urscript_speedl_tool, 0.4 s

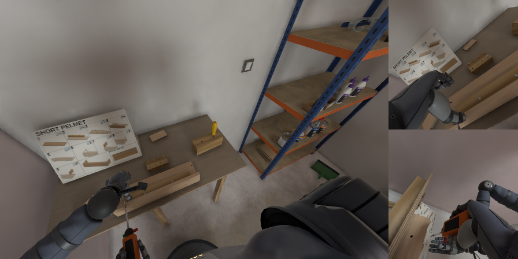R -226 660 41, -46 -6 89, -85 -28 -46, 36, tips 5 20 123, 21 69 125, 5 73 126, -12 76 122, -27 69 109. L -277 604 235, -2 100 7, 38 7 -92, 76, tips 15 -1 124, 21 -92 125, 4 -92 125, -13 -93 121, -27 -92 108. Base. Camera 1602, 0 72 69, 100 0 0

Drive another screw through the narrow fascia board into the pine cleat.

speedl(in_tool([0.135, -0.016, -0.109, 0.08, 0.05, -0.04]), a=5) # right
rq_move(201) # right
set_thumb([0.000, 0.000, 0.000]) # right
set_index([0.000, 0.000, 0.000]) # right
set_middle([0.000, 0.000, 0.000]) # right
set_ring([0.000, 0.000, 0.000]) # right
set_little([0.000, 0.000, 0.000]) # right
speedl(in_tool([-0.012, 0.033, 0.169, -0.15, -0.02, -0.05]), a=5) # left
rq_move(53) # left
set_thumb([0.000, 0.000, 0.000]) # left
set_index([0.000, 0.000, 0.000]) # left
set_middle([0.000, 0.000, 0.000]) # left
set_ring([0.000, 0.000, 0.000]) # left
set_little([0.000, 0.000, 0.000]) # left
set_base([0.000, 0.000, 0.000])
